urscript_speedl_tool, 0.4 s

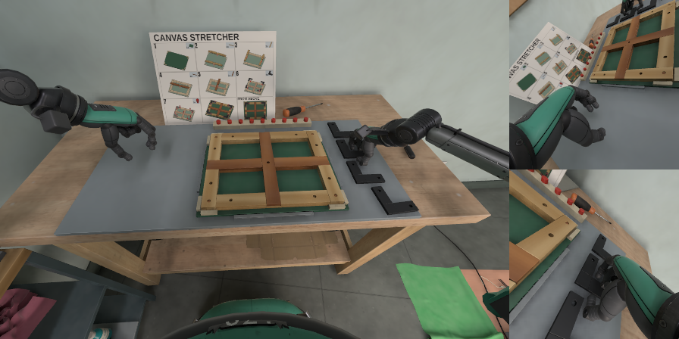R 327 451 439, 0 100 0, -6 0 100, 23, tips 16 20 106, 17 73 108, 6 43 74, -10 41 66, -21 39 60. L -286 338 347, 1 100 -1, -67 0 -74, 41, tips 15 -18 124, 24 -74 125, 6 -75 126, -10 -40 66, -21 -39 59. Base. Head -3 46. Camera 463, 0 77 64, 100 0 0

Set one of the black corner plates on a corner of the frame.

speedl(in_tool([0.000, 0.000, 0.000, 0.00, 0.00, 0.00]), a=5) # right
rq_move(215) # right
set_thumb([0.003, 0.013, 0.001]) # right
set_index([0.003, -0.018, 0.000]) # right
set_middle([0.000, 0.000, 0.000]) # right
set_ring([0.000, 0.000, 0.000]) # right
set_little([0.000, 0.000, 0.000]) # right
speedl(in_tool([0.000, 0.000, 0.000, 0.00, 0.00, 0.00]), a=5) # left
rq_move(145) # left
set_thumb([0.000, 0.000, 0.000]) # left
set_index([0.000, 0.000, 0.000]) # left
set_middle([0.000, 0.000, 0.000]) # left
set_ring([0.000, 0.000, 0.000]) # left
set_little([0.000, 0.000, 0.000]) # left
set_base([0.000, 0.000, 0.000])
set_head([0.00, 0.00])
